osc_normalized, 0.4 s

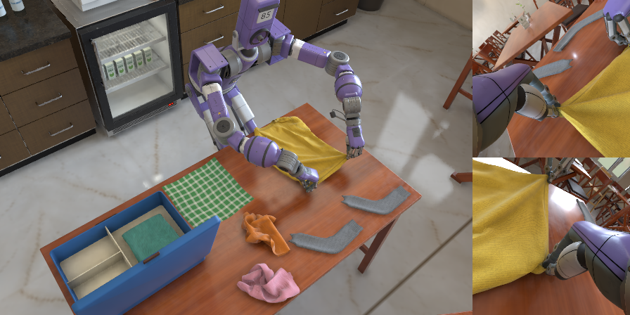R 696 -114 21, 2 2 -100, 51 86 3, 0, tips 12 43 124, 21 49 125, 1 50 126, -12 47 121. L 712 120 73, 8 -4 -100, -90 42 -9, 0, tips 15 -42 125, 23 -53 127, 5 -46 124, -12 -47 121. Base. Camera 1343 -1045 1486, -49 41 -77, 61 79 3

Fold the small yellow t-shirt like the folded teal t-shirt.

[0.028, -0.088, 0.177, 0.030, -0.023, -0.263, 0.99, 0.000, 0.000, 0.000, 0.000, 0.000, 0.000, 0.000, 0.000, 0.000, 0.000, 0.000, 0.000, 0.000, 0.000, 0.000, 0.000, 0.000, 0.000, 1.00, 0.000, 0.000, 0.000, 0.000, 0.000, 0.000, 0.000, 0.000, 0.000, 0.000, 0.000, 0.000, 0.000, 0.000, 0.000]
